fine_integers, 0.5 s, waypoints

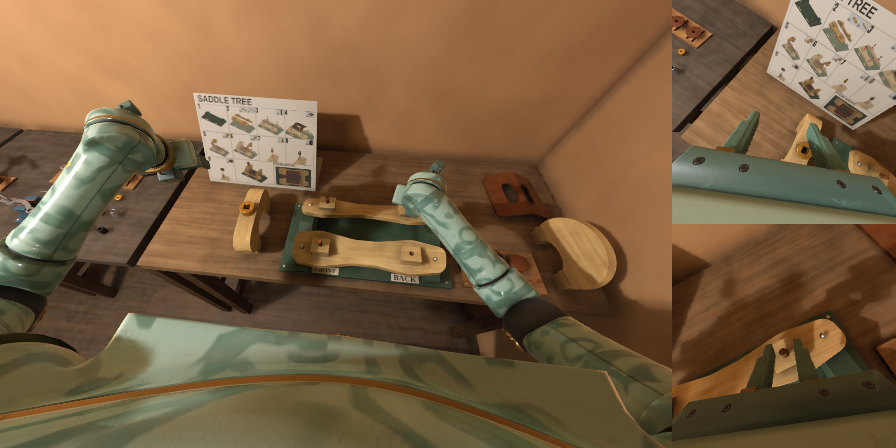R 532 -169 132, 57 -15 -81, -26 -97 0, 26. L 465 404 274, 58 23 -78, 37 -93 0, 66. Base. Camera 96 8 651, 54 6 -84, 11 -99 0
53164,-16934,13183,28871,-3839,9345,2645,46544,40421,27354,-28058,-5380,-9751,6582,0,0,0

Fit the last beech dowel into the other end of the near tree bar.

48319,-27938,15358,27656,-7048,8880,2645,46497,40393,27378,-28054,-5248,-9803,6582,-11,3,0
